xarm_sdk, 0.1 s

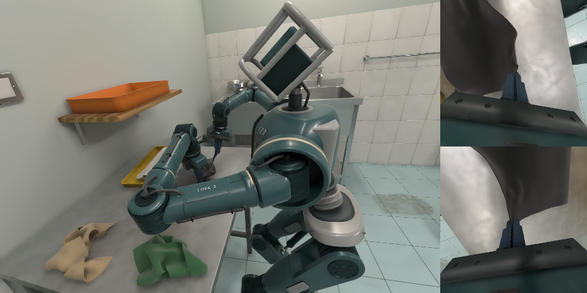R 365 -207 887, 20 1 -98, 98 -1 20, 2. L 366 32 886, -4 -16 -99, -82 57 -6, 2. Base. Camera 64 645 1330, 29 -86 -42, -96 -27 -10
right.set_servo_cartesian([365.1, -207.4, 886.6, 168.6, -0.6, 89.7])
right.set_gripper_position(15)
left.set_servo_cartesian([365.8, 31.5, 886.1, -176.4, -8.9, -125.4])
left.set_gripper_position(18)
base.move(0.0, 0.0, 0.0)

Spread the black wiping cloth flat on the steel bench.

right.set_servo_cartesian([345.9, -206.8, 867.6, 170.4, -0.7, 89.6])
right.set_gripper_position(0)
left.set_servo_cartesian([347.9, 31.0, 868.1, -178.4, -6.0, -129.3])
left.set_gripper_position(0)
